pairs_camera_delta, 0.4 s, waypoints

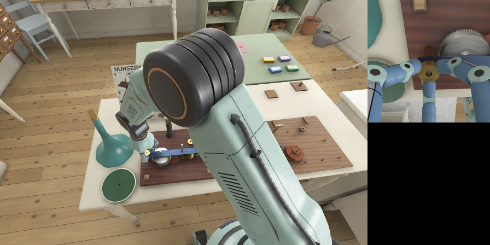R -158 130 731, 0 59 81, 90 36 -26, 21, tips 0 -19 145, 16 10 145, -15 9 145. Base. Head -8 54. Camera 759, 0 -59 -81

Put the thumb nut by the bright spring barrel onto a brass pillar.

position x=-1 y=+0 z=+0 rotation rx=+0.0 ry=-13.0 rz=-17.9 grip=+9 thumb thumb_x=+0 thumb_y=-4 thumb_z=+0 index index_x=+4 index_y=+2 index_z=+0 middle middle_x=-4 middle_y=+2 middle_z=+0 | base forward=-1 left=+0 turn_left=+0.0 | head pan=-0.2 tilt=+0.0
